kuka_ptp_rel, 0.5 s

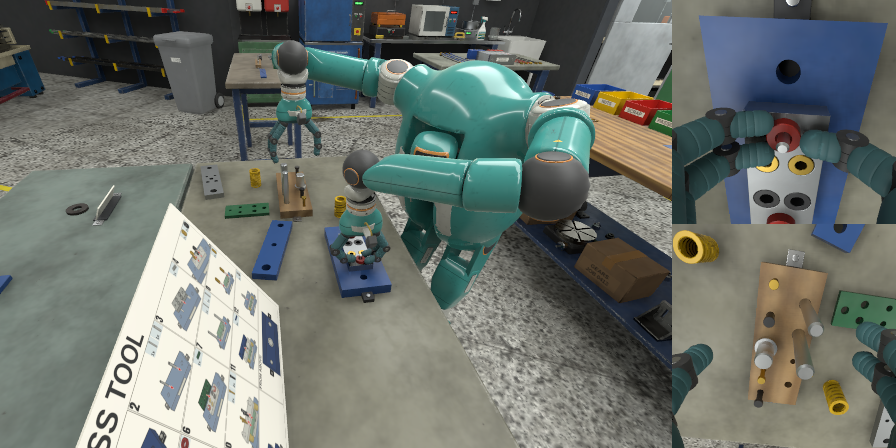R joints 84 76 -52 120 102 -100 79, 389 -238 176, 0 -1 -100, 97 -24 0, 101, tips 0 -60 146, 12 58 147, -12 58 147. L joints 95 48 -83 104 -85 80 48, 420 85 39, -8 0 -100, 89 -45 -7, 16, tips 0 19 128, 12 -15 131, -12 -13 131. Torso joints 471. Base. Camera 834 517 553, -51 -65 -57, -80 60 3

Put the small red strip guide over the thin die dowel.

R: PTP_REL {A1 -3.83, A2 1.86, A3 -0.37, A4 -9.90, A5 -3.79, A6 1.24, A7 -46.35}
R: GRIP(85.2)
R: SET_thumb({thumb_x 0.0, thumb_y 3.8, thumb_z 0.3})
R: SET_index({index_x 0.0, index_y -5.0, index_z 0.1})
R: SET_middle({middle_x 0.0, middle_y -5.2, middle_z 0.1})
L: PTP_REL {A1 2.05, A2 3.98, A3 2.02, A4 2.92, A5 3.09, A6 2.46, A7 -0.54}
L: GRIP(33.2)
L: SET_thumb({thumb_x 0.0, thumb_y 4.6, thumb_z 1.5})
L: SET_index({index_x 0.0, index_y -6.8, index_z 0.0})
L: SET_middle({middle_x 0.0, middle_y -8.8, middle_z 0.0})
